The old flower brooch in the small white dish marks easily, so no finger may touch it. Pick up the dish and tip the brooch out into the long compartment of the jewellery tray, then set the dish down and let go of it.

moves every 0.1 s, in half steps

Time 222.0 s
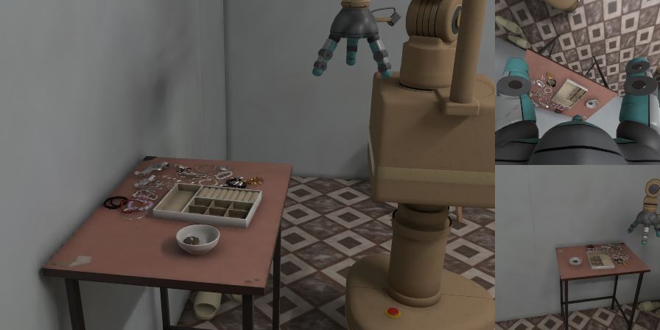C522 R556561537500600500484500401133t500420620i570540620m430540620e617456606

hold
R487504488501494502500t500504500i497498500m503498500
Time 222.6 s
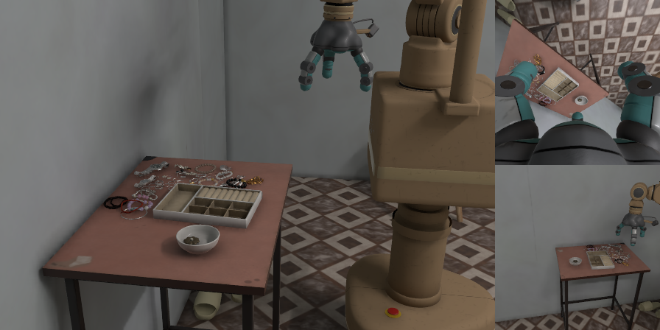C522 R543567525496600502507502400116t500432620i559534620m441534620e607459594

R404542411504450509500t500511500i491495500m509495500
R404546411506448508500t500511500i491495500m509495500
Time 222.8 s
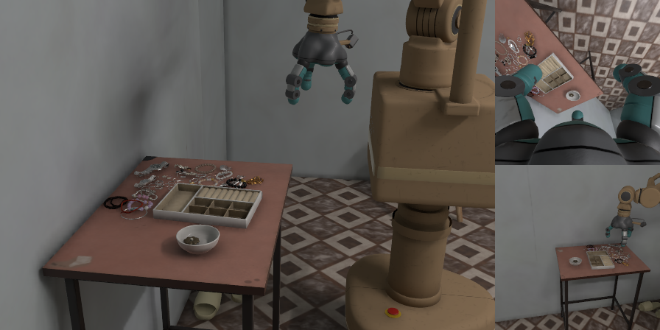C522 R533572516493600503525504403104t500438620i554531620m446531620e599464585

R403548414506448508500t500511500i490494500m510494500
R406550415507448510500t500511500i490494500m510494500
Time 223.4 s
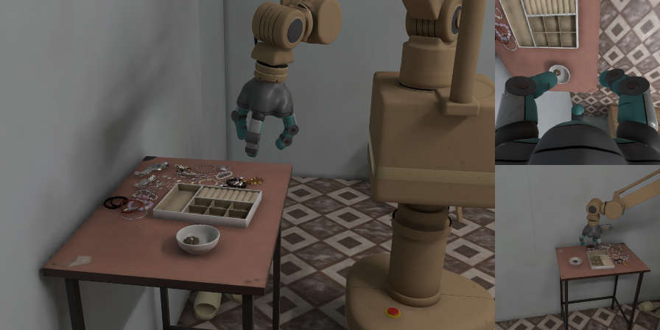C522 R503589490484598507573517433064t500459620i538522620m462522620e578489561

R414572422513444509500t500511500i489494500m511494500
R426574432511448508500t500511500i489494500m511494500
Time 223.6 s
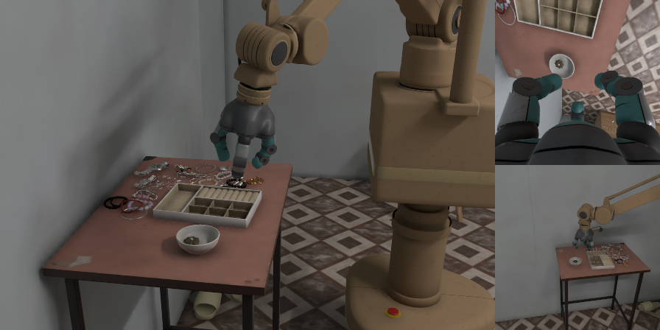C522 R496595484481598508581521446054t500464620i533519620m467519620e572501554

R442570446510458506500t500506500i489494500m511494500
R460554464507470505500t500506499i494497499m506497499
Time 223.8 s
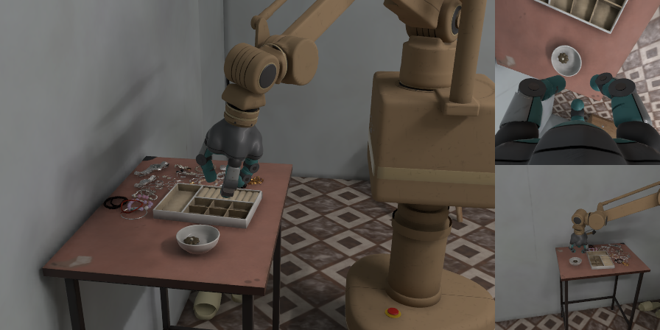C522 R489604477477597509590524463039t500470620i526515620m474515620e569513550

R475538477504482503500t500502500
R487522488501492502500t500507497i492496495m508496495
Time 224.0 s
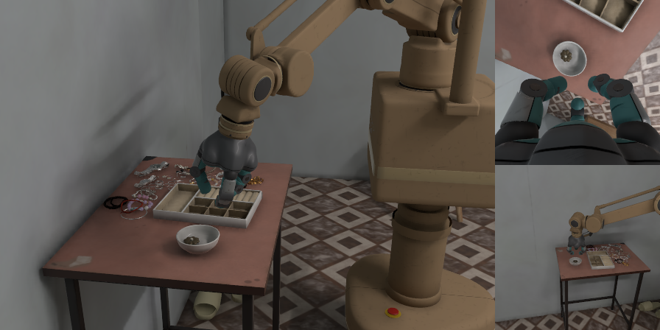C522 R487608475476597509591525468035t500472619i524514619m476514619e567520548

Rt500501500i498499500m502499500
Rt500502499i497498499m503498499
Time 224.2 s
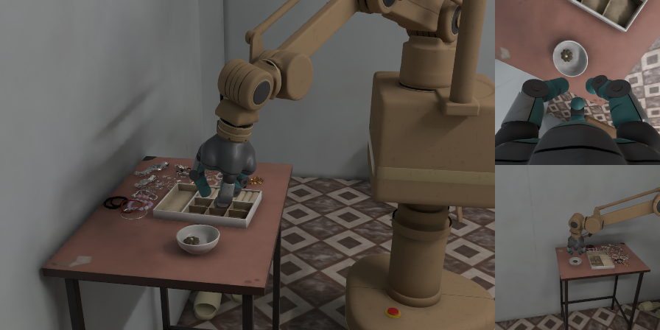C522 R486608475476597509591525468029t500475619i522512618m478512618e567522547

R500498500t500506497i492496495m508496495
Rt500500501i501500501m499500501
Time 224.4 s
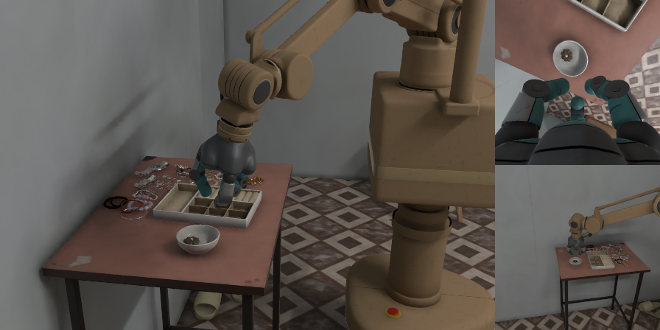C522 R486608475476597508591526468023t500477617i518511616m482511616e567522548

R500504500t500501500i498499499m502499499
R501518502t500504498i494497497m506497497e500518500
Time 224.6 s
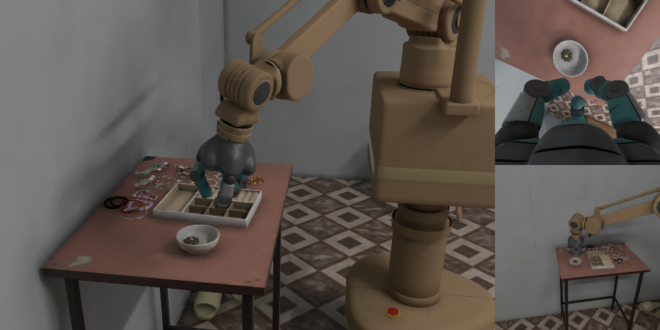C522 R486609475476597508591526468025t500476618i519511617m481511617e567522547

R501534502t500498501i503502502m497502502e500536500
R500546500e500546500
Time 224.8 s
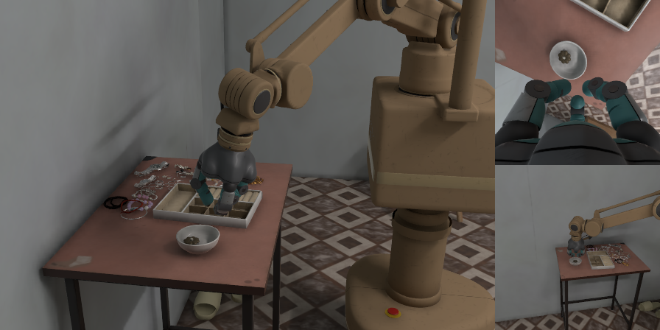C522 R486612475476597508591526468019t500478617i517510616m483510616e567526548

R500542500e500542500
R500534500e500536500
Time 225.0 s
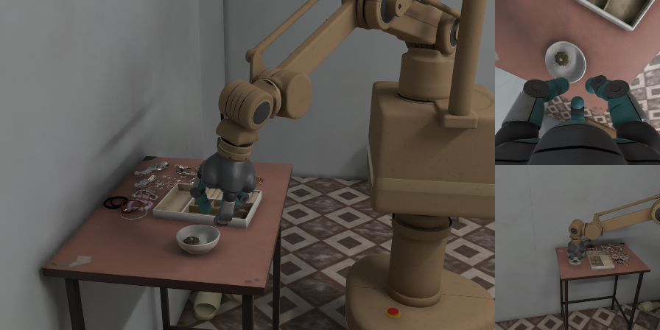C522 R486617475476597508591526468028t500475619i521512619m479512619e567530547

R500518500e501522502
Re501510502
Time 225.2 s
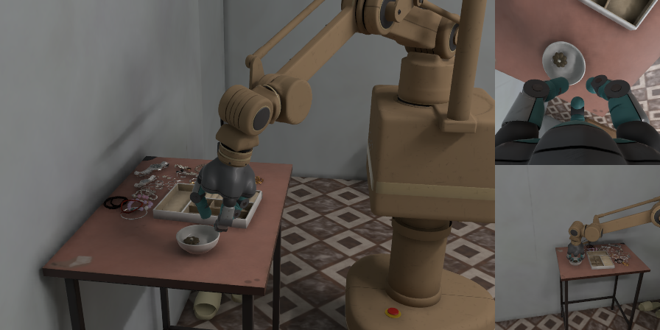C522 R486619475476597508591526468030t500475619i522513619m478513619e567533547

R501498502
hold
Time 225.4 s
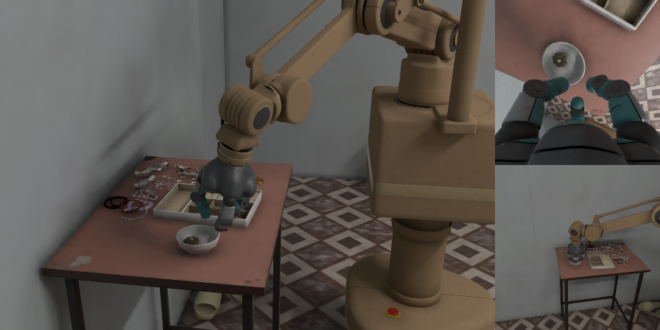C522 R486619475476597508591526468030t500475619i522513619m478513619e567534548

hold
R501514502
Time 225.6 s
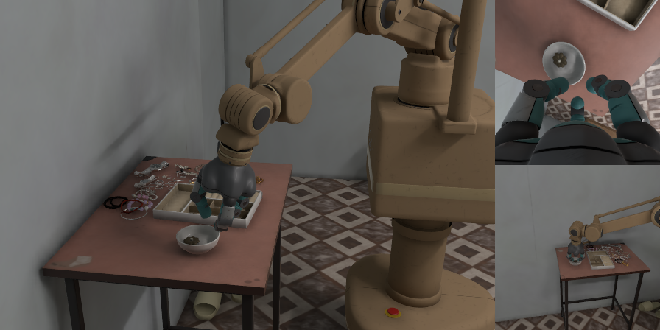C522 R486619475476597508591526468030t500475619i522513619m478513619e567533548

R501528502
R500538500
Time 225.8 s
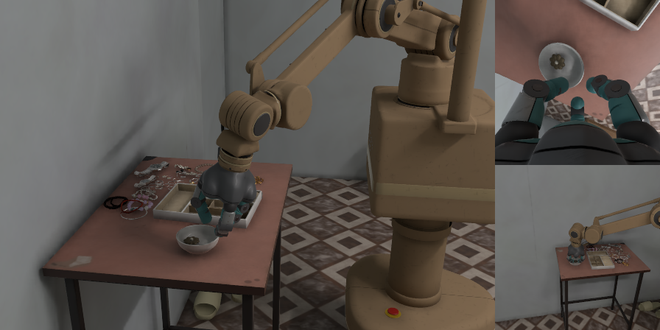C522 R486623475476597508591526468030t500475619i522513619m478513619e566535547

R500540500
R501538502
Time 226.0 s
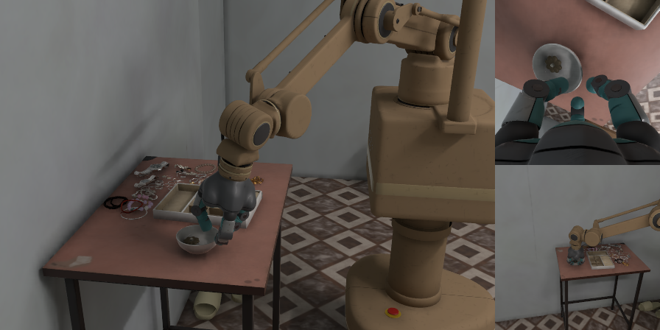C522 R486626475476597508591526468030t500475619i522513619m478513619e566538547

R501532502
R500522500
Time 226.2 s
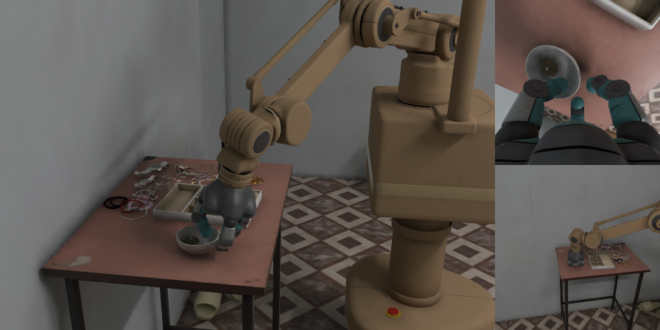C522 R486631475476597508591526468030t500475619i522513619m478513619e566540546

R500514500
hold
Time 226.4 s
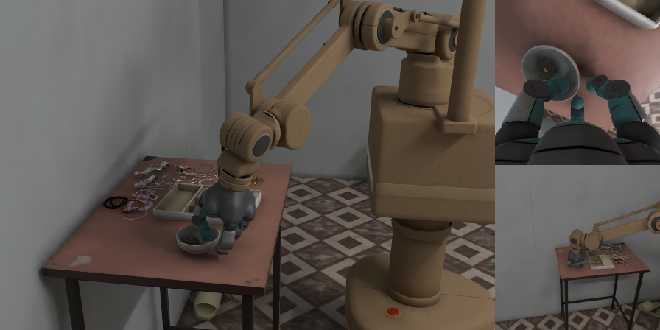C522 R486632475476597508591526468030t500475619i522513619m478513619e565542546

hold
R500500500
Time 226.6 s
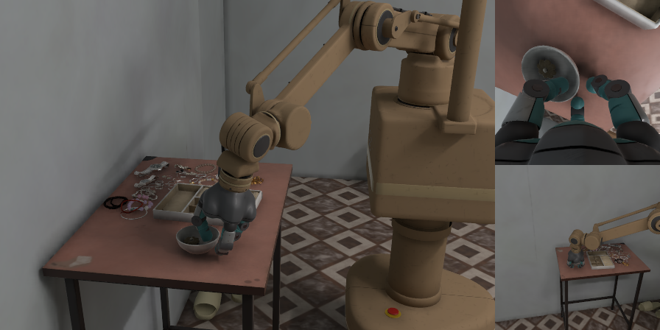C522 R486632475476597508591526468030t500475619i522513619m478513619e565542546

hold
Rt500501500i499499500m501499500
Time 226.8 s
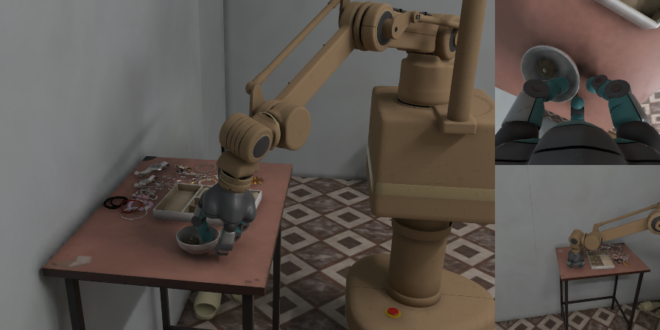C522 R486632475476597508591526468030t500475619i522513619m478513619e565542546

Rt500504500i496498500m504498500
hold
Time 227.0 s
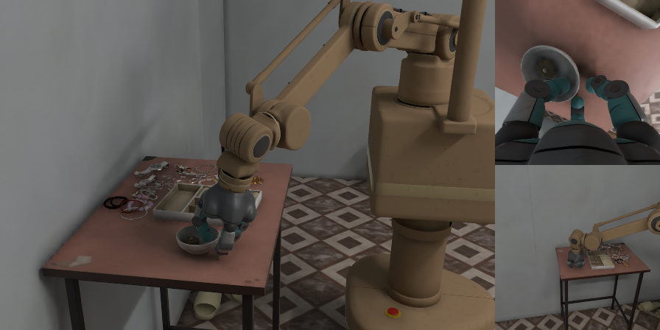C522 R486632475476597508591526468026t500477619i521512620m479512620e565542546

Rt500504500i495497502m505497502
Rt500504500i495497503m505497503
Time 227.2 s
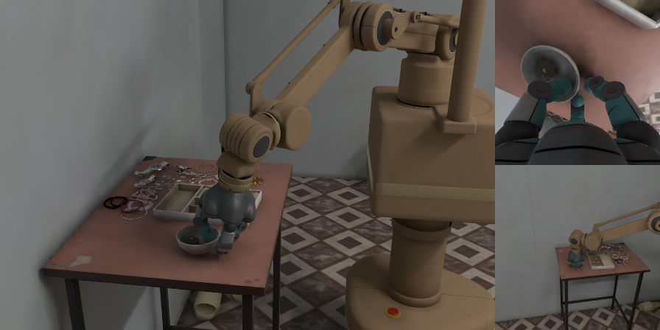C522 R486632475476597508591526468022t500479619i519511621m481511621e565542546

Rt500504500i494496501m506496501
Rt500505500i494496499m506496499
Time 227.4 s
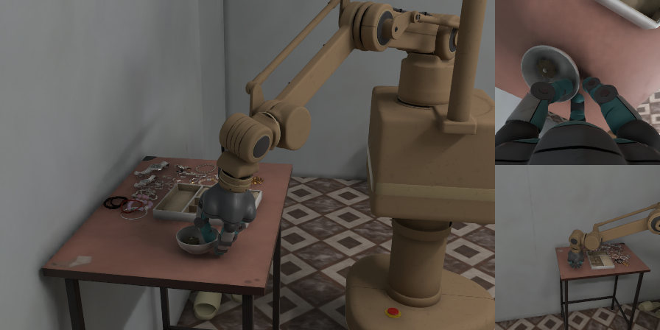C522 R486632475476597508591526468016t500481619i516509623m484509623e565542546

Rt500505500
Rt500505500
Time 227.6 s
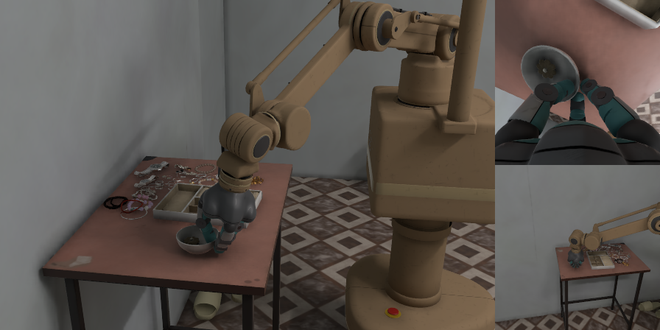C522 R486632475476597508591526468010t500484620i513508622m487508622e565542546

Rt500505500i498499499m502499499
Rt500500499
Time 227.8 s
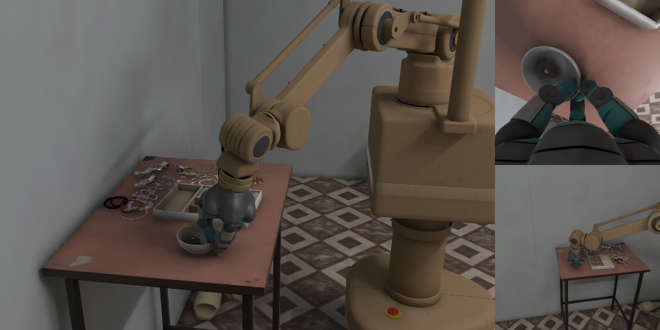C522 R486632475476597508591526468008t500486620i513507621m487507621e565542546

Rt500498499m500500501
Rm498501502
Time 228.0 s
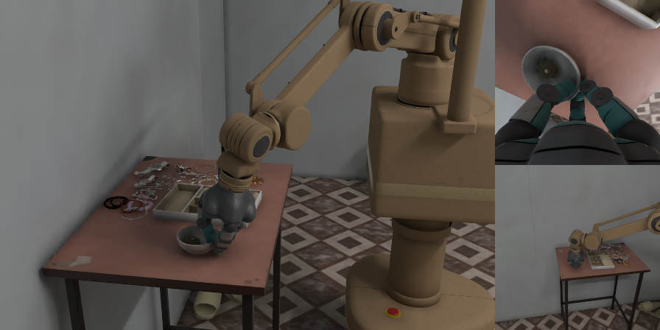C522 R486632475476597508591526468009t500485619i512507621m487508622e565542546

Rt500504498m501499499
Rt500509496i492496495m509495494
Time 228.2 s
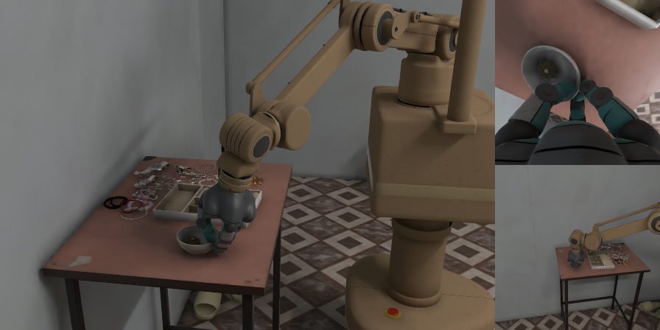C522 R486632475476597508591526468008t500486619i512507621m487507621e565542546

Rt500513492i486492489m515491488
R501494502t500512492i485491488m515491488
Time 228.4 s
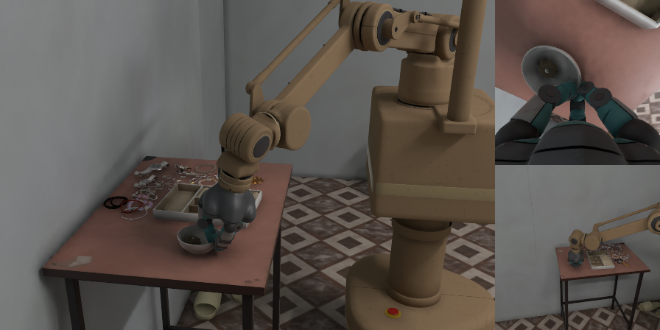C522 R486632475476597508591526468002t500488618i509505619m491505619e565542546

R498470501499506498500i488493490m512493490
R495444503497514495500
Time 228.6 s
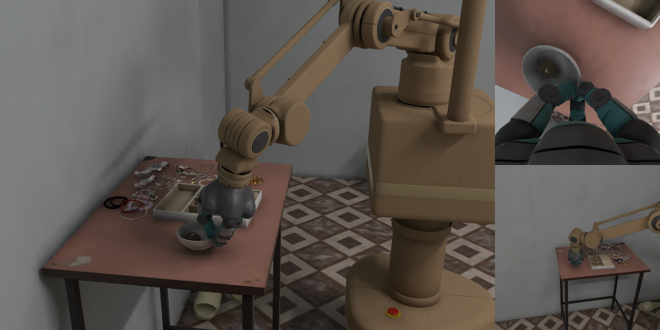C522 R486628475477597509591524465000t500488618i508505619m491505619e565541546

R487436509493530486500
R478444518489544479500t500512492m510494492
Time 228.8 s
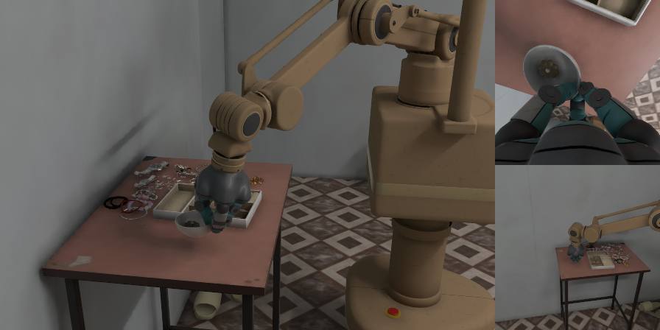C522 R485622476484598508587518454000t500488618i508505619m491505619e564539548

R469460527486550476500
R465474533481552476500
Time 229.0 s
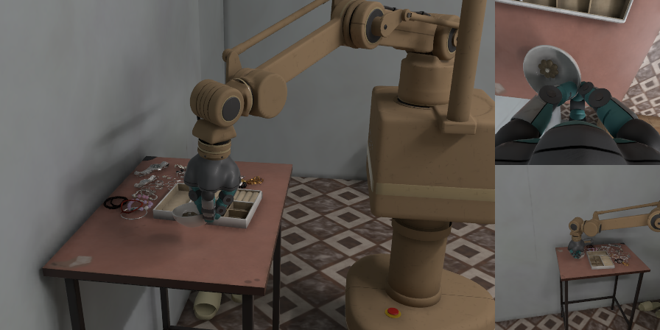C522 R482619478491599506581511442000t500488619i508505619m491505619e561541550

R463482538479552477500
R461484542478550478500
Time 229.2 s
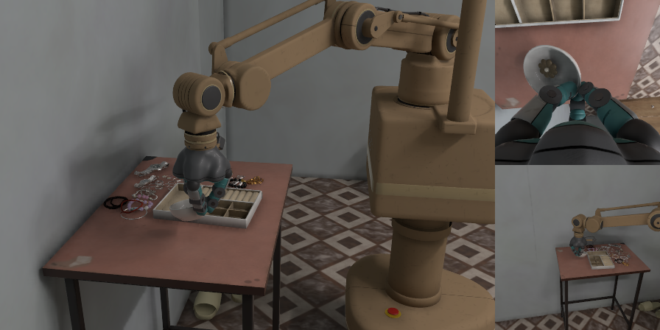C522 R477617483502600498565497424000t500488619i509505619m491505619e558542554

R458484546474550479500
R458484550471550483500
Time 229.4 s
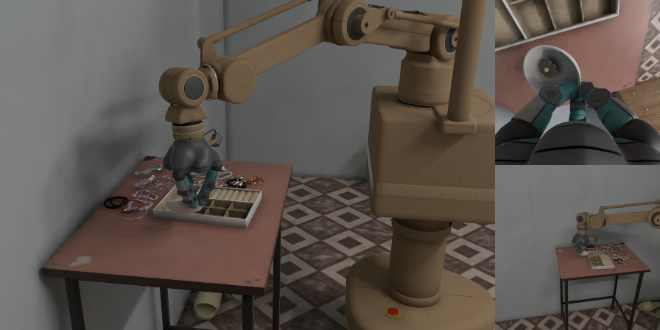C522 R473615488507599487550485415000t500488619i509505619m491505619e554541558

R457484553470550486500
R457486553469550487500
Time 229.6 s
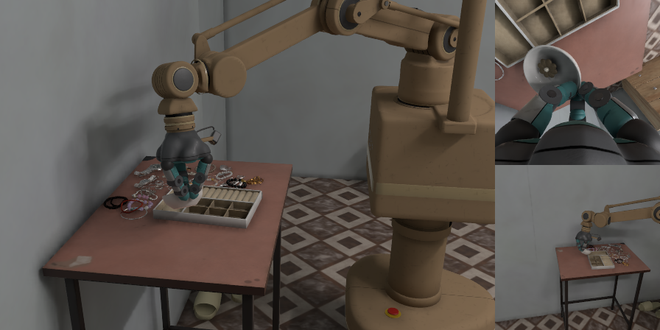C522 R470614492509597478538477410000t500488619i509505619m491505619e552536563

R459486552466550490500t500512490i490493491m509494492
R463486552465548493500
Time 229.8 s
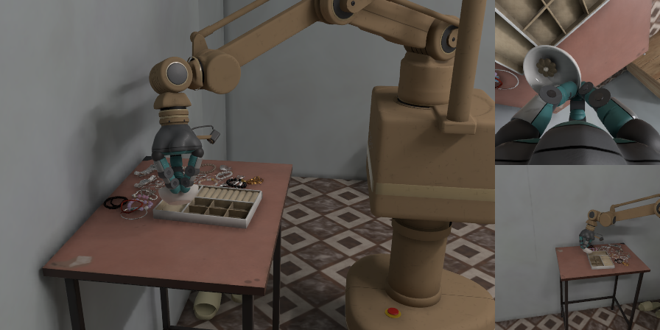C522 R465613498506592462516462409000t500488618i509505619m491505619e550530569

R467486550464548496500
R470490548465546497500i490493491m509494492
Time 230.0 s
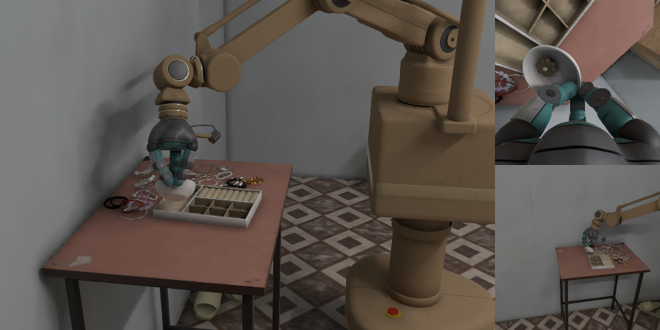C522 R461612503500587450500450413000t500488618i508505619m491505619e549525574

R476490541469540500500i491493492m509494493
R482490531475534504500i491493492m508494493
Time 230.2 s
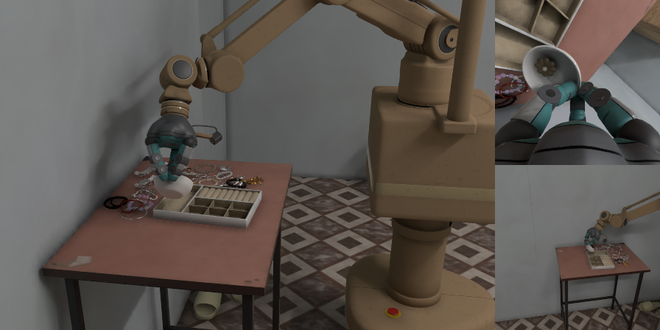C522 R459611507492581442489441420000t500488618i508505619m491505619e549520578

R490492521483524502500i491493492m509494493
R495496512489516501500i491493492m508494493
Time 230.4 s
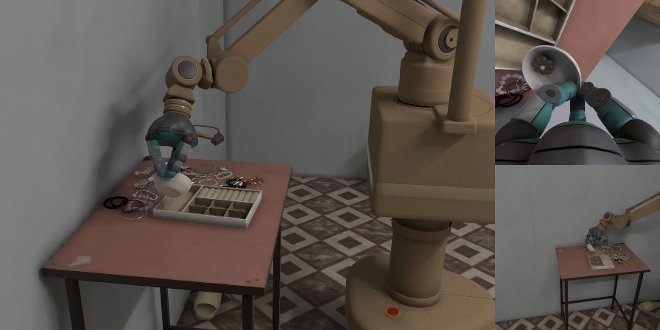C522 R458610509487578438483437424000t500488618i508505619m491505619e550518580

Ri491493492m508494493
R499498503498502501500i491493492m508494493
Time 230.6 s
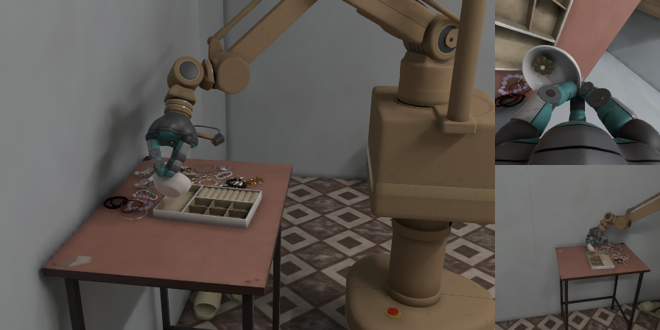C522 R458610510485577438481436426000t500488618i508505619m491505619e550517581

Rt500513490i491493491m508494493
Ri491493491m508494493
